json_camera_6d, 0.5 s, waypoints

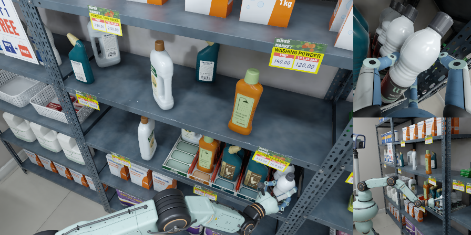R 447 297 1054, 82 -40 41, 57 55 -61, 75, tips 0 -37 148, 39 32 147, -40 29 147. Base. Camera 1071, 0 -72 -69
{"arm": {"position": [0.447, 0.297, 1.054], "rotation": [-0.024, -0.736, -0.677, 0.572, 0.546, -0.613], "gripper": 0.075, "thumb": [0.000, -0.037, 0.148], "index": [0.039, 0.032, 0.147], "middle": [-0.040, 0.029, 0.147]}, "base": [0.000, 0.000, 0.000]}

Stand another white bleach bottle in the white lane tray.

{"arm": {"position": [0.441, 0.295, 1.059], "rotation": [-0.075, -0.744, -0.664, 0.581, 0.508, -0.635], "gripper": 0.061, "thumb": [0.000, -0.009, 0.138], "index": [0.031, 0.015, 0.145], "middle": [-0.029, 0.014, 0.145]}, "base": [0.000, 0.000, 0.000]}
